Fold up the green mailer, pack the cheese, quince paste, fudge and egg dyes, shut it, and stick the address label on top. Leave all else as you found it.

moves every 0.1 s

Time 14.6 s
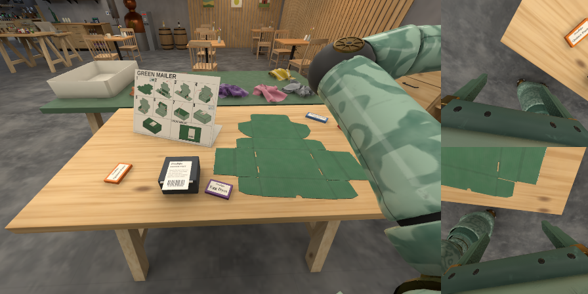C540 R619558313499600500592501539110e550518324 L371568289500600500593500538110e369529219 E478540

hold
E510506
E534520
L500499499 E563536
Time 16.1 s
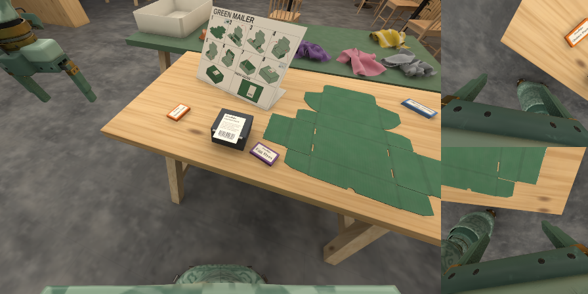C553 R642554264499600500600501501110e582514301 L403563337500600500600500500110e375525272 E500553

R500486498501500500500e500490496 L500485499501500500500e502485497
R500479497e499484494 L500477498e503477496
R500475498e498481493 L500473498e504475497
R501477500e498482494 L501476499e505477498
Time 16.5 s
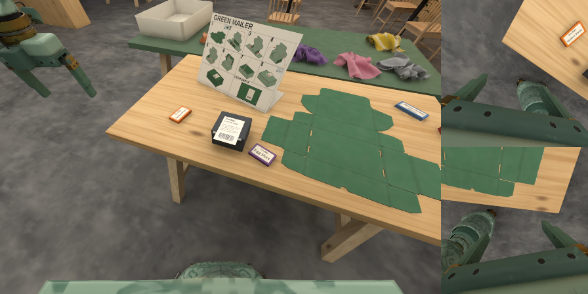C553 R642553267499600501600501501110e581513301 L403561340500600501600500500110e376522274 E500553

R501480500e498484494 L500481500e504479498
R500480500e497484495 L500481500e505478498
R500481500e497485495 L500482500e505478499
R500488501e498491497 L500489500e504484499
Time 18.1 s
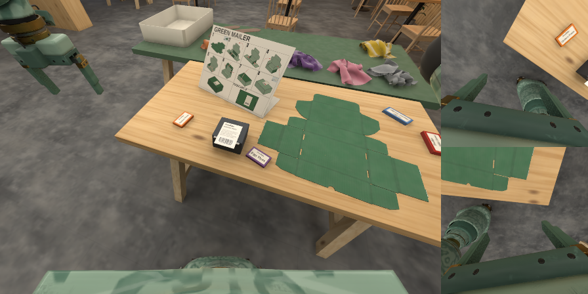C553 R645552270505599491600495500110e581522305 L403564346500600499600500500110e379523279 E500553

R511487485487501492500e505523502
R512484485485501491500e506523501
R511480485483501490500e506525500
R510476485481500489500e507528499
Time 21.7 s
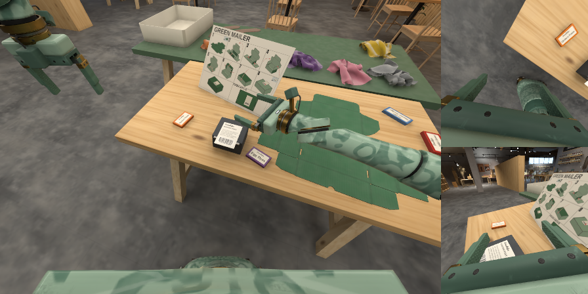C553 R521587360433523570570489571110e615567277 L403564346500600499600500500110e379523279 E500553

R492518487468511502500e495477519
R495519482469510500500e496476518
R499520479470511498500e496476516
R503520475473511495500e495476514
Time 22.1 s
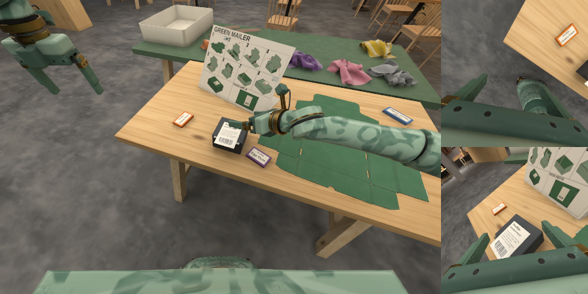C553 R519595353444555562581521555110e613557284 L403564346500600499600500500110e379523279 E500553

R507518473475510493500e495476513
R510517471476510492500e496477511
R513515471478510491500e495478510
R516511472481510490500e495479508
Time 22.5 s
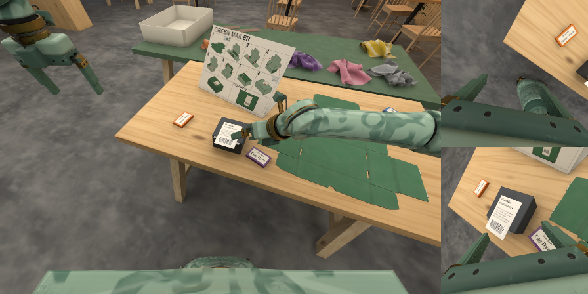C553 R523603341460580546591527532110e612548289 L403564346500600499600500500110e379523279 E500553

R518509473483509489500e496481507
R519507475485508489500e496482506
R519505476487507489500e496483505
R518502478489507490500e496485504
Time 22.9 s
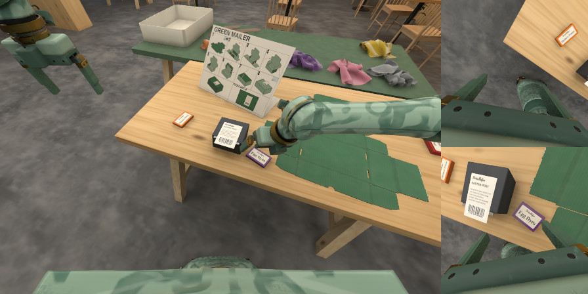C553 R531607331477592532597518516110e610540291 L403564346500600499600500500110e379523279 E500553

R517501481490506491500e497487503
R515500484492505492500
R513499486494504493500
R510499489495503494500
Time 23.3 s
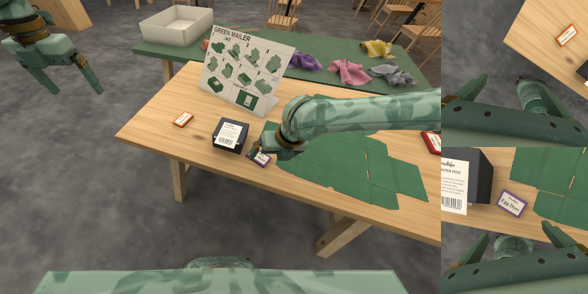C553 R539607322494598519600506504110e610535291 L403564346500600499600500500110e379523279 E500553

R508499492496503495500
R506499494497502496500
R503499496498501498500
hold
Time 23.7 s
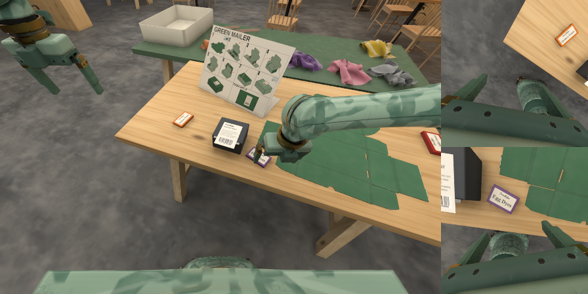C553 R542607319500599515600500501110e609533292 L403564346500600499600500500110e379523279 E500553

hold
hold
B501499499
B503498496
B506496491
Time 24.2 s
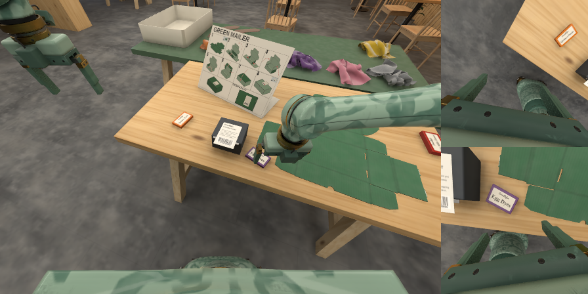C553 R542607319500599515600500501110e609533292 L403564346500600499600500500110e379523279 E500553

B509493487
B511490483
B514488478
B517486475
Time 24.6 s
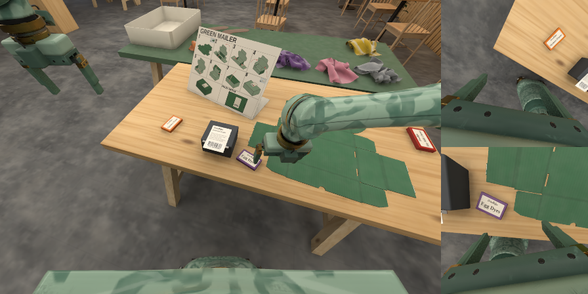C553 R542607319500599515600500501110e609533292 L403564346500600499600500500110e379523279 E500553

B519484472
B520483469
B521482467
B523481465
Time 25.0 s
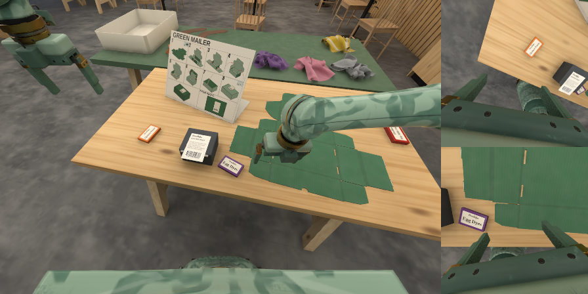C553 R542607319500599515600500501110e611533292 L403564346500600499600500500110e381523282 E500553

B524481465
B524480465
B523480465
B523481465
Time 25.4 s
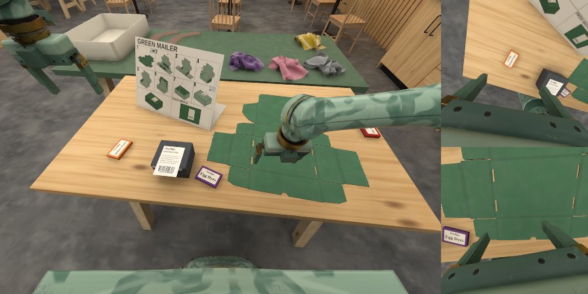C553 R542607319500599515600500501110e609533292 L403564346500600499600500500110e379523279 E500553

B522482467
B520483469
B518484472
B517486475
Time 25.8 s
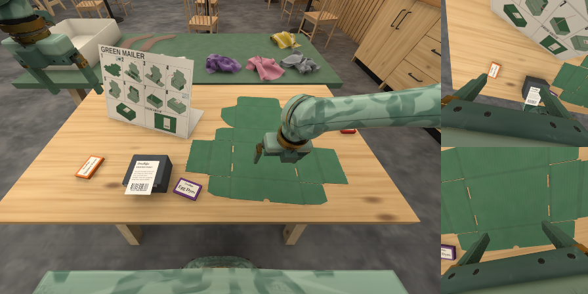C553 R542607319500599514600500501110e609533292 L403564346500600499600500500110e379523279 E500553

B515488478
B512490482
B509493487
B506496492
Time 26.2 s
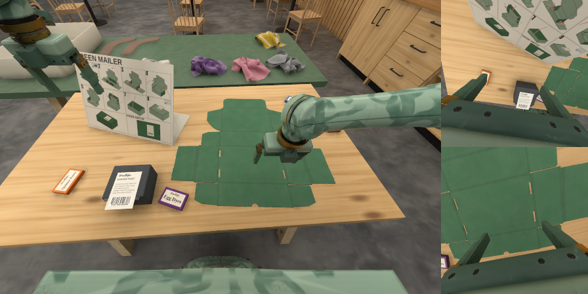C553 R542607319500599514600500501110e609533292 L403564346500600499600500500110e379523280 E500553

B503498495
hold
hold
R520506490498500499460 L522512496501500500500
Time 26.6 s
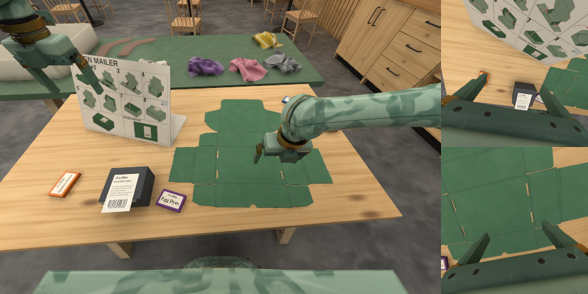C553 R542607319500599515600500501110e609533292 L403564346500600499600500500110e379523279 E500553

R540514481496501499460 L545524493
R547516478495501499460 L553527491501500500500
R548515477495501498460 L553528491502500500500
R545515477495501498460 L551528491
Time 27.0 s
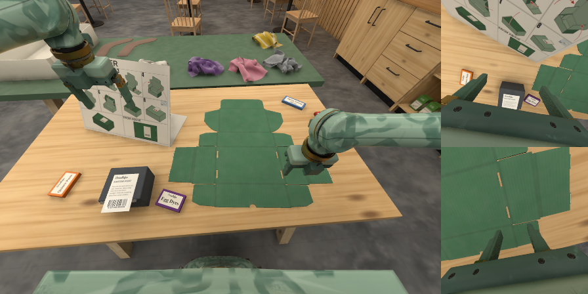C553 R558613312502600509600498500052e623537277 L421574343499600501600501500110e381527283 E500553

R544515479495501498463 L551528491501501499500
R541514481495501498500 L552528491502501499500
R535512483496500498500 L553528491
R520506490498500499500 L552528491
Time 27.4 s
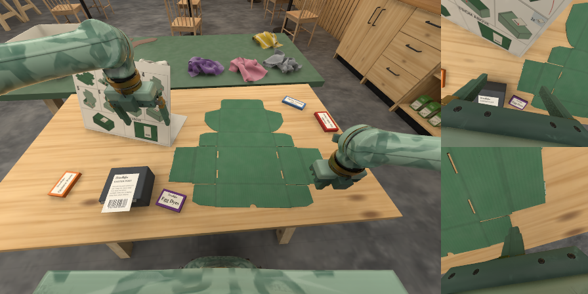C553 R577620303504600502600496499000e632539262 L444587339499600503600501500110e390532292 E500553

L551528492502500499500
R500500500 L551529492
L551529491502501500500
L552528491
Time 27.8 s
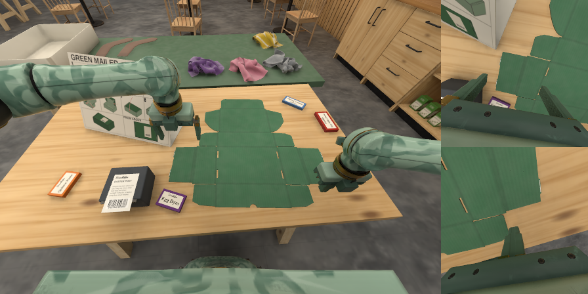C553 R581621301505600500600495499000e633539260 L470602335499600505600501499110e405538301 E500553

L553528491502500499500
L551528492502500499500
L551528492
L548526492502500500500
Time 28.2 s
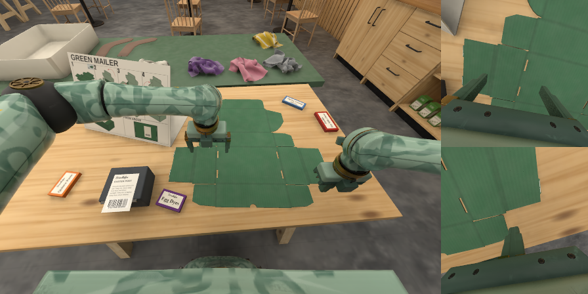C553 R581621301505600500600495499000e632539261 L493615331500600507600501499110e425545307 E500553

L542523493
L524513496502501499500
L507504499
hold
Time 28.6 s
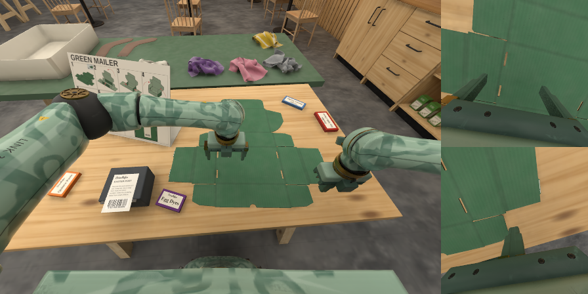C553 R581621301505600500600495499000e632539261 L504621329500600509600500498110e435550307 E500553

hold
hold
hold
R500511501 L499509499
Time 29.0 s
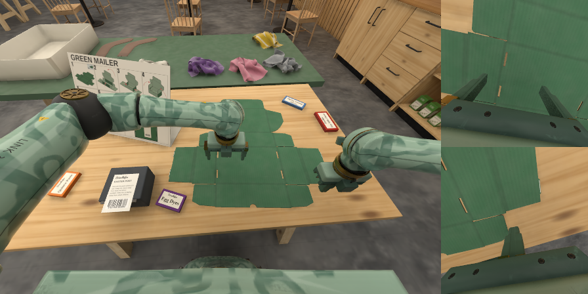C553 R581621301505600500600495499000e632539261 L504621329500600509600500498110e435550307 E500553

R500521501 L499518498
R500518501 L499517498
R500510501 L499511498
R499507500500500500500 L499507499500499500500
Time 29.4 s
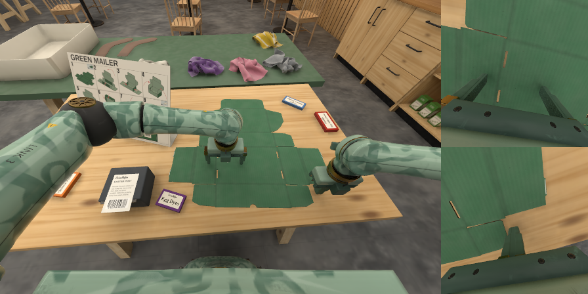C553 R581628302505600500600495499000e631542263 L504628328500600509600500498110e436554306 E500553

R500507499 L499507499
R500507500 L500507500500500500500
R500506500 L500506500
R500504500 L500505500
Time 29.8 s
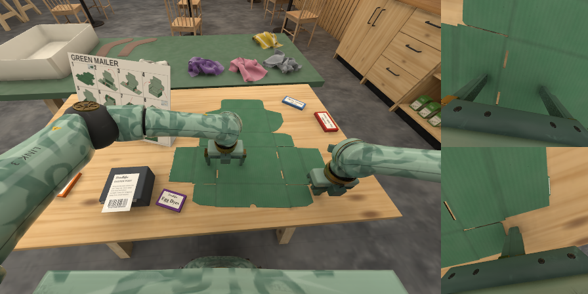C553 R581631302505600500600495499000e631543264 L504630329500600509600500499110e436556307 E500553

hold
hold
R496501499 L500507500
R493500499 L500509500
R491500500
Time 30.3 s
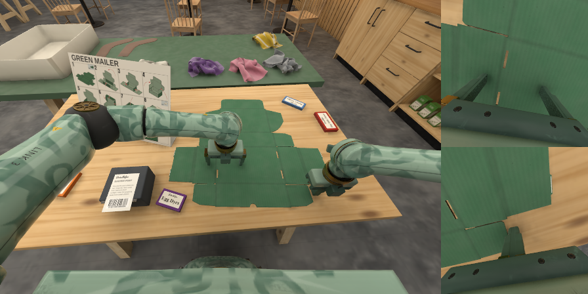C553 R580631302505600500600495499000e630543266 L504630329500600509600500499110e436556307 E500553

R492499501
R495495501500500501500
R495490501500500504500
R492485501500500510500
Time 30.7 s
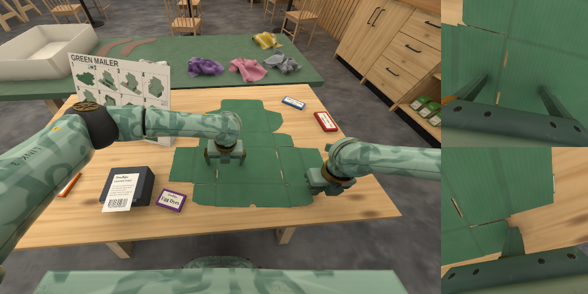C553 R578629302504600500600496499000e630543266 L504630329500600509600500499110e436556307 E500553

R489482501500500516500
R485481501500500519500
R502505501500500495500 L500500501500500500500
hold
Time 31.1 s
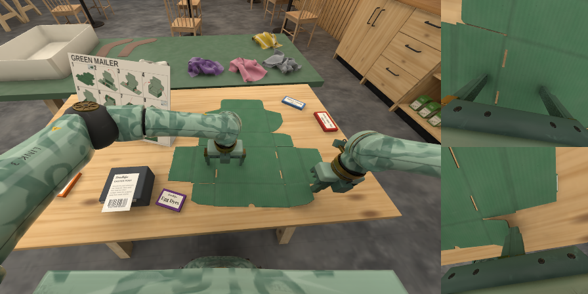C553 R576626302494600500600506499000e632542261 L504630329500600508600500499110e436556307 E500553

hold
hold
hold
L499505500
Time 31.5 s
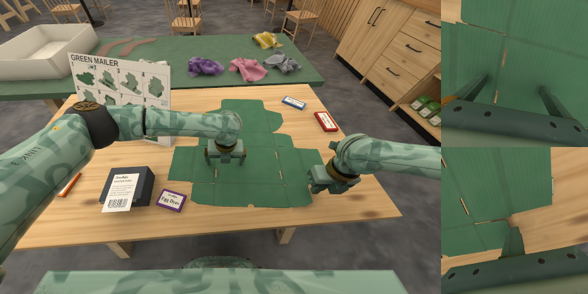C553 R577627302497600500600503499000e631542262 L504630329500600508600500499110e436556306 E500553

R499499500500500501500 L499508500
R496494499500501506500 L499509500
R492488499500501511500
R488485501501501514500
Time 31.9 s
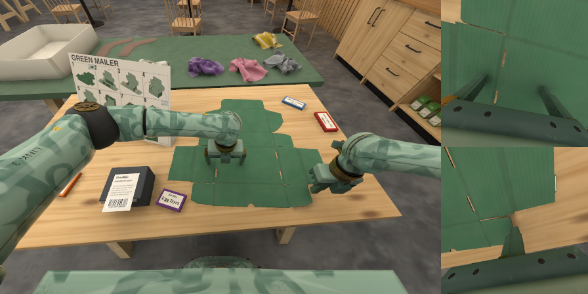C553 R576625302491600500600509498000e633541259 L504630329500600508600500499110e436556307 E500553

R485485501501501514500
R483486501500500509500
R481488502
R476491502500500500500
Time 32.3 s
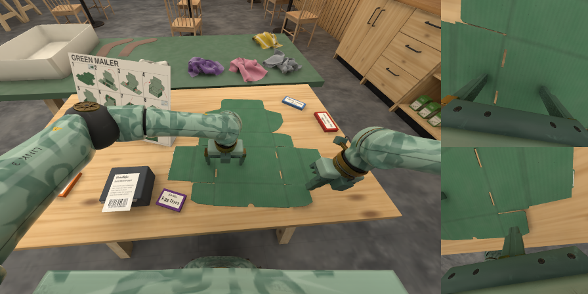C553 R569618302475597501597525497000e634541258 L504630329500600508600500499110e436556307 E500553

R473494502500500499500
R470498502500500499500
R467503501500500499500e483501533
R466510502
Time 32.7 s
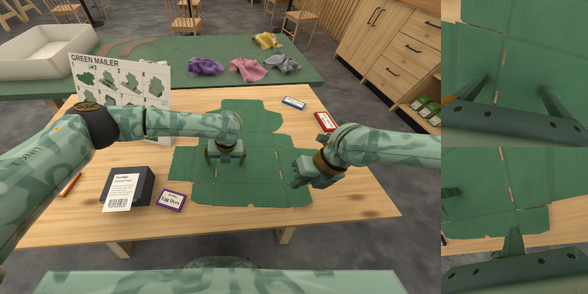C553 R554617302477597501597523497000e628541270 L504630329500600508600500499110e436556307 E500553

R468516502
R475522501
R483524501
R491519501
